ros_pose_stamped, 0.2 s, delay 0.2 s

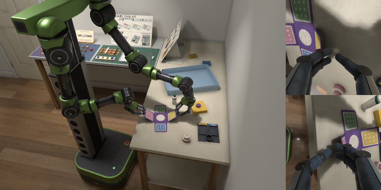R 376 27 845, 48 38 -79, 82 14 56, 6, tips 0 -12 146, 12 11 146, -12 11 146. L 630 97 846, -34 -25 -91, 87 29 -40, 6, tips 0 13 146, 12 -11 147, -12 -11 147. Base. Camera 843 -976 1999, -30 68 -67, 93 36 -6
right_pose: {position: {x: 0.3760, y: 0.0269, z: 0.8452}, orientation: {x: 0.576, y: 0.750, z: 0.314, w: 0.076}}
right_gripper: {position: 0.0060}
right_thumb: {thumb_x: 0.0000, thumb_y: -0.0122, thumb_z: 0.1460}
right_index: {index_x: 0.0115, index_y: 0.0110, index_z: 0.1461}
right_middle: {middle_x: -0.0115, middle_y: 0.0108, middle_z: 0.1460}
left_pose: {position: {x: 0.6303, y: 0.0967, z: 0.8464}, orientation: {x: -0.561, y: -0.799, z: 0.204, w: 0.069}}
left_gripper: {position: 0.0064}
left_thumb: {thumb_x: 0.0000, thumb_y: 0.0126, thumb_z: 0.1456}
left_index: {index_x: 0.0115, index_y: -0.0106, index_z: 0.1466}
left_middle: {middle_x: -0.0115, middle_y: -0.0110, middle_z: 0.1467}
base: {forward: 0.0000, left: 0.0000, turn_left: 0.000}

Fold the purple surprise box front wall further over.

right_pose: {position: {x: 0.4041, y: 0.0367, z: 0.8671}, orientation: {x: 0.572, y: 0.734, z: 0.352, w: 0.105}}
right_gripper: {position: 0.0063}
right_thumb: {thumb_x: 0.0000, thumb_y: -0.0121, thumb_z: 0.1460}
right_index: {index_x: 0.0115, index_y: 0.0104, index_z: 0.1461}
right_middle: {middle_x: -0.0115, middle_y: 0.0104, middle_z: 0.1461}
left_pose: {position: {x: 0.6294, y: 0.0961, z: 0.8459}, orientation: {x: -0.561, y: -0.799, z: 0.204, w: 0.069}}
left_gripper: {position: 0.0070}
left_thumb: {thumb_x: 0.0000, thumb_y: 0.0132, thumb_z: 0.1457}
left_index: {index_x: 0.0115, index_y: -0.0113, index_z: 0.1468}
left_middle: {middle_x: -0.0115, middle_y: -0.0113, middle_z: 0.1468}
